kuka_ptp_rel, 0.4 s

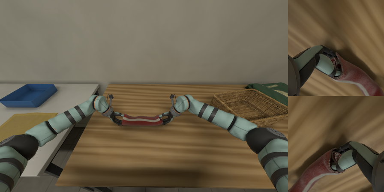R joints 64 48 -57 84 -108 78 -71, 548 -91 37, 0 92 -40, -3 -40 -92, 22, tips 13 22 104, 18 57 105, 3 56 105. L joints 59 48 -49 84 -114 85 -76, 548 118 37, 1 -92 -40, 4 -40 92, 35, tips 13 -15 104, 17 -63 105, 3 -63 105. Torso joints 211. Base. Head 0 30. Camera 172 0 543, 77 0 -64, 0 -100 0

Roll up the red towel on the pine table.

R: PTP_REL {A1 0.17, A2 0.32, A3 0.09, A4 0.27, A5 0.14, A6 0.25, A7 0.02}
R: GRIP(47.5)
R: SET_thumb({thumb_x 0.3, thumb_y -9.2, thumb_z 0.2})
R: SET_index({index_x -0.3, index_y 7.7, index_z 0.1})
R: SET_middle({middle_x -0.1, middle_y 8.4, middle_z 0.3})
L: GRIP(36.2)
